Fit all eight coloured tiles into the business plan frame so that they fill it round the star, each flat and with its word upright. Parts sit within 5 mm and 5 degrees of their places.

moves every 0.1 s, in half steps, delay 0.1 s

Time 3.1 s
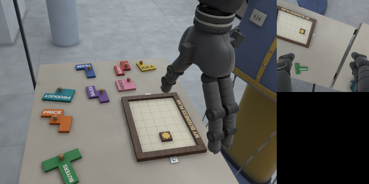C537 R532582345501600500547500412152t500408677i515590678m485590678e512473453

R504498499
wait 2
R503500501e494498496
Re492496495
Re491494493
Re490494491
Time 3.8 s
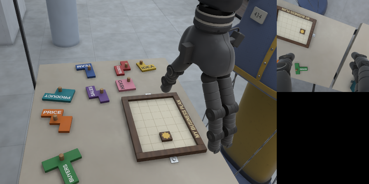C537 R532583346501600500547500412152t500408677i515590678m485590678e511472452

Re490490489
Re488490490
Re488488490
R502500499e487486488
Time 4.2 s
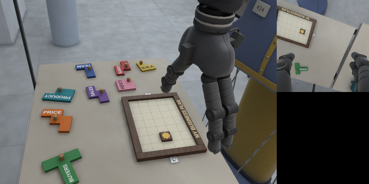C537 R532583346501600500547500411152t500408677i515590678m485590678e510469451

Re487486488
Re487488488
R504498499e487488488
Re487486488
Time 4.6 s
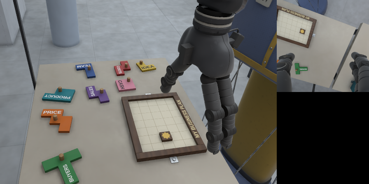C537 R531583346501600500547500412152t500408677i515590678m485590678e507465449

Re489484487
Re489486487
Re489488487
Re490486489
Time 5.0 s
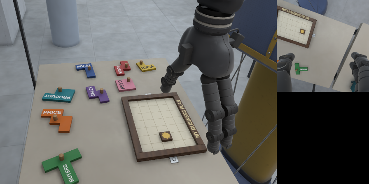C537 R531583346501600500547500411152t500408677i515590678m485590678e504461447

Re490486489
Re491488488
Re492490490
Re493494492
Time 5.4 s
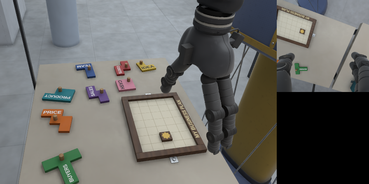C537 R532583345501600500547500412152t500408677i515590678m485590678e503457445

R502496499e493494494
Re496496495
hold
R504496501e499500496
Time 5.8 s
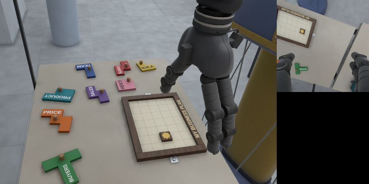C537 R531583345501600500547500412152t500408677i515590678m485590678e502456444

Re499502496
hold
hold
hold
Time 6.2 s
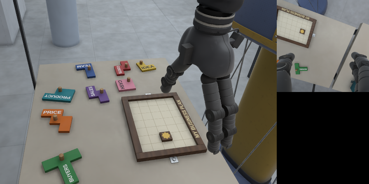C537 R532583346501600500547500412152t500408677i515590678m485590678e502455444

R494500513500494500500t500506500i500494500m500494500
R486504531500488500500t500512500i500488500m500488500
R471508560500476500500t500511500i500489500m500489500
R456514584500466500500t500510499i500490499m500490499e462490571
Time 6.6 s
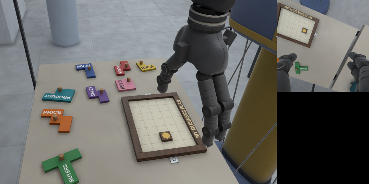C537 R529584350501600500552500415142t500417677i515581679m485581679e500455446

R445518601500462500500t500507499i500489499m500489499e458488588
R445518605499460498500t500506500i500489500m500489500e459492592
R444520608501458497500t500506500i500488500m500488500e460494595
R446522607502456499500t500507500i500487500m500487500e464496594
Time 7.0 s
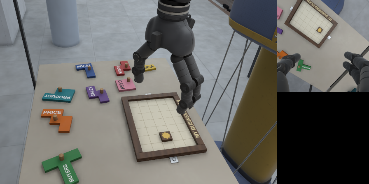C537 R516588374502600500577499436117t500427677i515567678m485567678e490452469

R447522605502458499500t500508500i500488500m500488500e470498592
R445522605502458499500t500508500i500488500m500488500e474498591
R445522605502458499500t500508500i500488500m500488500e478498591
R445524605502458499500t500509500i500488500m500488500e480502590
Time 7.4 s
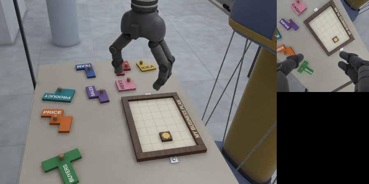C537 R505593394502600500591498460096t500435677i515554678m485554678e486451484

R445526605502458499500t500509500i500488500m500488500e482504590
R445526605502458499500t500510500i500488500m500488500e485504588
R446526603502458499500t500510500i500488500m500488500e489506585
R446528603502458499500t500511500i500488500m500488500e490510584
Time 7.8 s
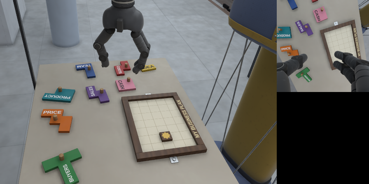C537 R492600419503600501600497493067t500448677i515538678m485538678e482451509

R446530603503458501500t500512500i500488500m500488500e492510584
R447530605503458501500t500512500i500488500m500488500e495512580
R447532605502458499500t500512500i500495500m500495500e497514580
R446534603502460499500t500512500i500495500m500495500e498516575
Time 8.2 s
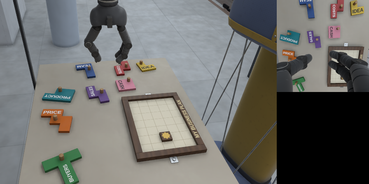C537 R479607442503600502597496524040t500462677i515525678m485525678e481453527

R448538602503460501500t500512500e498520571
R449540600501460502500t500502499e501522566
R448546598503460501500t500510496i500490497m500490497e496536572
R450548595503460501500t500503500i500499500m500499500e492560582
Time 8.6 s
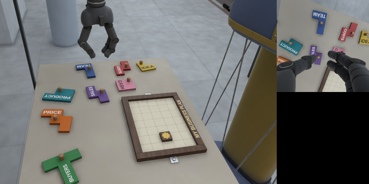C537 R469615461502600503588496548029t500471676i515522678m485523678e481456538

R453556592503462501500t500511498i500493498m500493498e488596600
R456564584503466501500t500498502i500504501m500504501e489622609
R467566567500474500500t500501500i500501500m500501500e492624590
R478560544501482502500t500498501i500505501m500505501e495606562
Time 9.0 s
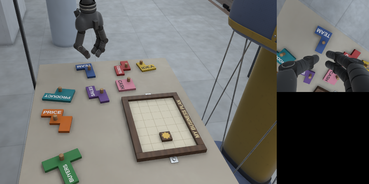C537 R459628480502600505572495569019t500477675i515518677m485519677e480474558

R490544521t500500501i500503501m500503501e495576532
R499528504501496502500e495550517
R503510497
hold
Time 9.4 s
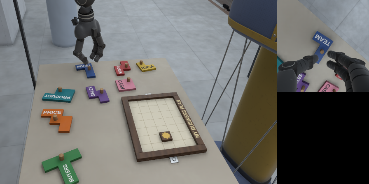C537 R457637484501600505567495574023t500476677i515522678m485522678e479491568

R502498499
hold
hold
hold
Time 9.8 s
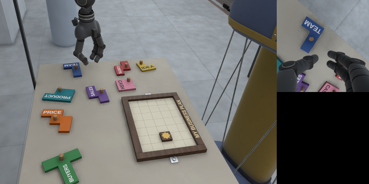C537 R457637484501600505567496574023t500476677i515522678m485522678e479491568

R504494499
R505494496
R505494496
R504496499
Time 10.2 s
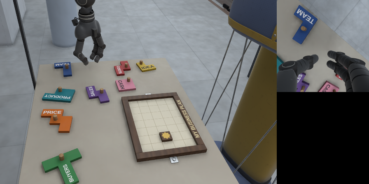C537 R457637484501600505567496574023t500476677i515522678m485522678e479491568

hold
hold
R487494498e499518504
R466492500e499536509
R437494502e496550508
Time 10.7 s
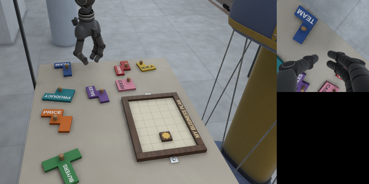C537 R455636484501600505567496574023t500476677i515522678m485522678e479494569

R411496501e492540495
R409502501
R423508498501500502500
R451512499
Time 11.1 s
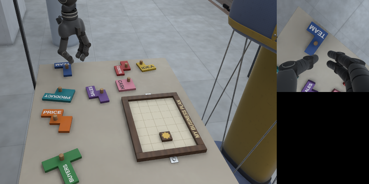C537 R437637484502600505567495574023t500476677i515522678m485522678e477499565

R474512499
hold
hold
hold
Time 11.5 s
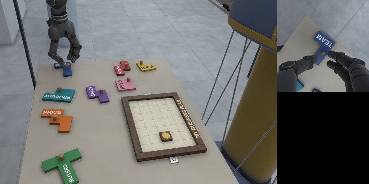C537 R431640484501600505567495574023t500476677i515522678m485522678e476500564

hold
R503510497t500504500i500496500m500496500
R503520497t500505500i500495500m500495500
R502524499t500505500i500495500m500495500
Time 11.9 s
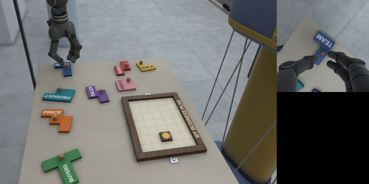C537 R431641484501600505567496574020t500478677i515521678m485521678e476502563

R502520499t500505500i500495500m500495500
R503512501t500505500i500495500m500495500
R503504501t500505500i500495500m500495500e499516496
Rt500505500i500495500m500495500e499514498
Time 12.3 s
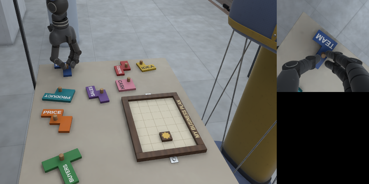C537 R431645484501600505567496574008t500484677i515515678m485515678e475504563

R504498499t500499500i500500499m500495500
Rt500499499i500500499m500495500
Rt500503499i500496499m500499500
Rt500508497i500494498m500498498
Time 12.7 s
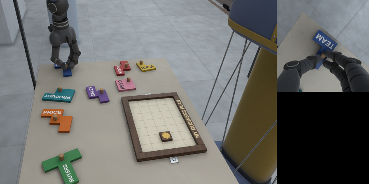C537 R431646484501600505567496574006t500484677i515515678m485509678e476505563

Rt500511496i500491497m500496497
Rt500511496i500490497m500495498
hold
Ri500489496m500498499
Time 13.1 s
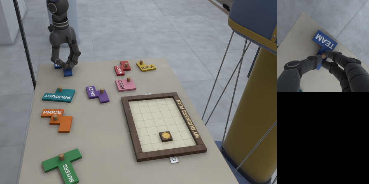C537 R431646484501600505567496574000t500488676i515515679m485505676e475505563

hold
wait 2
R503498501
hold
hold
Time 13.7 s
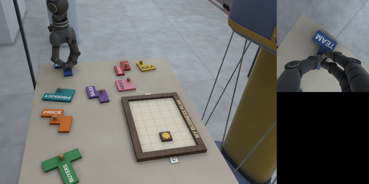C537 R431646484501600505567496574000t500488676i515515679m485504675e476505563

hold
R504480499500502500500
R509460495500504500500
R527438475500510500500
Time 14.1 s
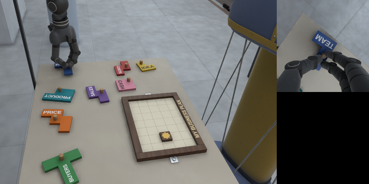C537 R432642484501600505568496573000t500488676i515515679m485504675e476503564

R550430456502520499500
R573448433503532501500
R589474416503538501500e484502457
R595494410502540499500e481506441
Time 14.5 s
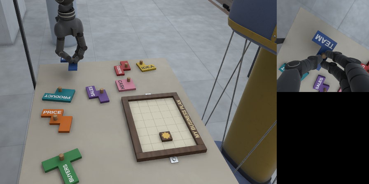C537 R443633474501600506580496560000t500488676i515515679m485504675e476500562

R596498412501542497500
R597500411501542497500
R597496411500542500500
R596498414500542500500e484518427
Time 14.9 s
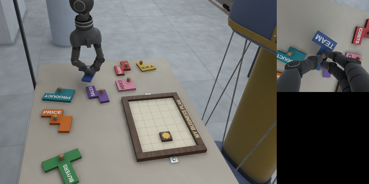C537 R465633453503600506595495530000t500488676i515515679m485504675e471503546

R596498414502542499500e484512421
R595498410501542497500e486504416
R596500412499542498500e492488407
R596498412500542500500e495494404
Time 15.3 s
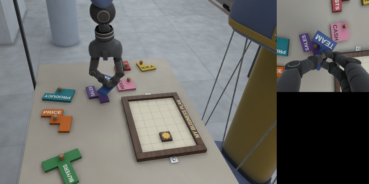C537 R485633434505600505600495499000t500488676i515515679m485504675e468502527

R597496411500542500500e496510408
R598498413499542498500e499526411
R594498414499542498500e502526412
R594498413499542498500
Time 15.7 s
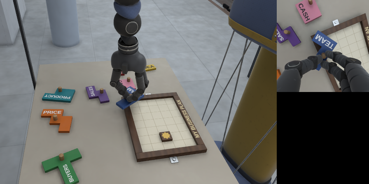C537 R505633415507600504595495469000t500488676i515515679m485504675e467505506

R596498412499542498500
R596498414499542498500e519500395
R594498414499540498500e523484394
R586500422499538498500e522500409
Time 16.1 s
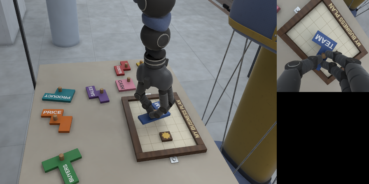C537 R525633397509600502581494442000t500488676i515515679m485504675e471506483

R576504429499534498500
R560516444499526498500t500507497i500488495
R549530459499520498500
R530530476498512501500
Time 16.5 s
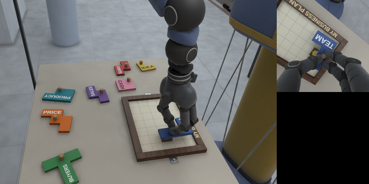C537 R538637384510599501567494426000t500488676i515515679m485504675e475512468

R516524490498506501500
R507514495
R504506499
hold
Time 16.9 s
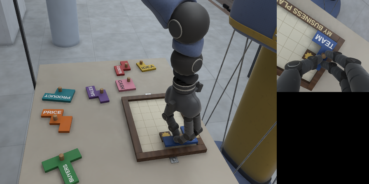C537 R540641383510600500565493425000t500488676i515515679m485504675e476516466

R502500499
hold
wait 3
R503500497500498500500
R503504497
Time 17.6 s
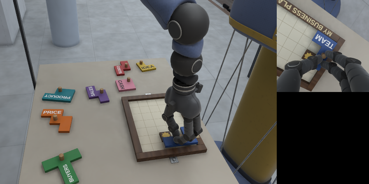C537 R540641383510600500566493425000t500488676i515515679m485504675e476516466

R504508499
R503510501
R502508499
R504508499
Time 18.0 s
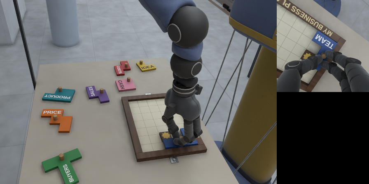C537 R540643383510599500566493425000t500488676i515515679m485504675e476518466

R506506498
R508504499
R506500498
hold
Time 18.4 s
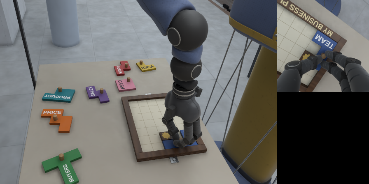C537 R541644383510600500566493425000t500487676i515514678m485504675e476519465

hold
R502498499
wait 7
R504500499500496500500t500505498i500491497
R504500499500492500500t500502499i500497499
R504500499t500499500i500501500m500501500
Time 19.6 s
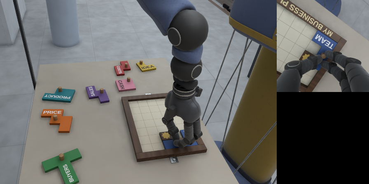C537 R541644382510599500568493427000t500487676i515514678m485504675e476519465

Rt500498500i500502500m500503500
Rt500497500i500504500m500504500
Rt500495500i500505500m500506501
Rt500490500i500508500m500513502
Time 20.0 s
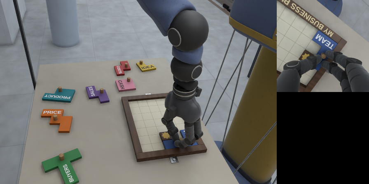C537 R541645382510599500569493428005t500485676i515517679m485507675e476519465

Rt500489500i500504499m500513502
Rt500490501m500510502
R502496499t500493501m500506502
R502482499m500503501
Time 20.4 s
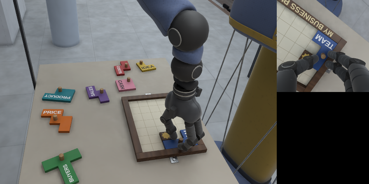C537 R541644382510599500569493428023t500475676i515522678m485520677e476518465

R499464504500498500500t500499500
R491444529501496502500t500503500
R478438557501494502500t500504500
R468456586500490500500e473458589
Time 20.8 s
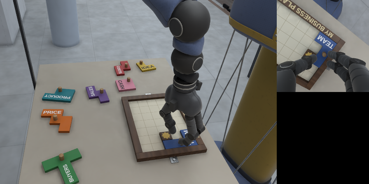C537 R539636387509600500570494429026t500474677i515522678m485522678e474511472

R458480607500488500500t500502500
R455494615501488502500
R456498612501488502500
R456498612503488501500e483488621
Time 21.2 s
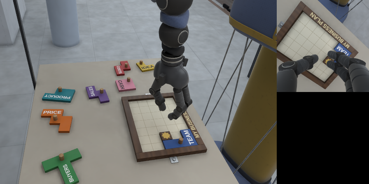C537 R530632409508600500576494435023t500476677i515522678m485522678e468507496

R456498612503488501500e488486626
R456498612501488502500e496488629
R456498614501488502500e502490633
R455496615501488502500e510492637
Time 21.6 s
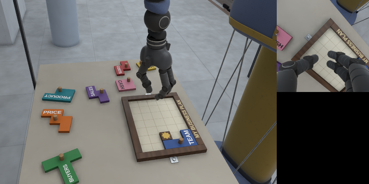C537 R520632433507600500581494442023t500476677i515522678m485522678e467504524

R455498615501488502500e518494636
R456498614501488502500e524496642
R456494612501488502500e533498641
R456498612503488501500e538502639
